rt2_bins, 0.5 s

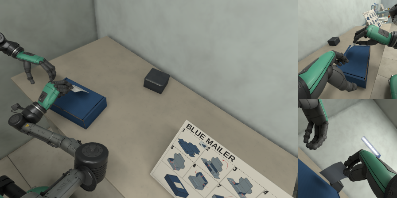R 524 92 173, 87 -21 -44, 47 14 87, 0, tips 15 41 124, 24 54 125, 5 51 125, -10 43 56, -22 42 51. L 513 246 146, -22 -41 -88, -62 76 -20, 72, tips 15 0 125, 21 -86 125, 4 -89 125, -13 -88 122, -27 -83 111. Base. Camera 185 -399 775, 61 21 -76, 47 -88 13

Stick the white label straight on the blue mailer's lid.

0 128 128 128 128 128 128 255 128 128 128 128 128 128 128 128 128 128 128 128 128 128 128 153 119 133 146 102 70 108 128 123 128 128 134 128 128 134 128 128 134 128 128 124 128 128 128 128
